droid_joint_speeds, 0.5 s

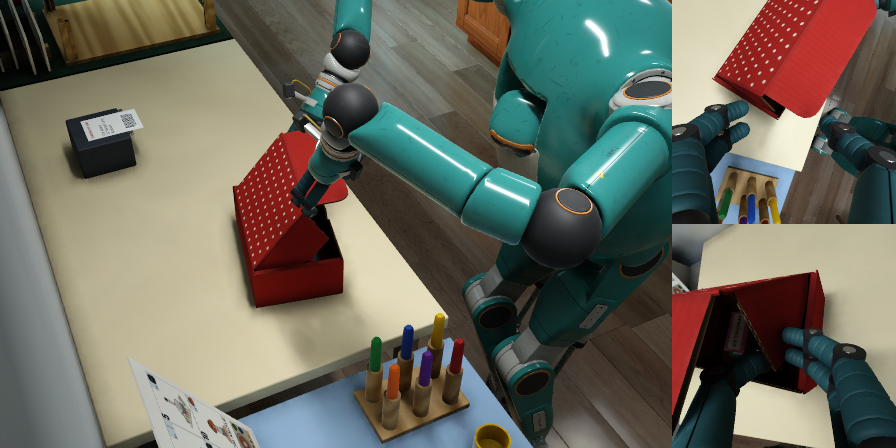R joints 77 70 -71 125 -136 48 -4, 516 -112 126, 57 41 -71, 18 -91 -37, 0, tips 0 -9 145, 12 6 145, -12 7 146. L joints 95 67 -61 99 -70 76 -94, 502 119 250, 3 -44 -90, -85 -49 21, 67, tips 0 43 146, 12 -41 147, -12 -41 146. Torso joints 451. Base. Camera 718 1046 1039, -18 -72 -67, -97 24 1

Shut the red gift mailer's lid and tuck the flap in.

[0.00, 0.00, 0.00, 0.00, 0.00, 0.00, 0.00, 1.00, 0.000, 0.000, 0.000, 0.000, 0.000, 0.000, 0.000, 0.000, 0.000, 0.27, -0.69, -0.11, -0.63, -0.02, 0.43, -0.52, 0.47, 0.000, 0.000, 0.000, 0.000, 0.000, 0.000, 0.000, 0.000, 0.000, 0.000, 0.000, 0.000, 0.000]
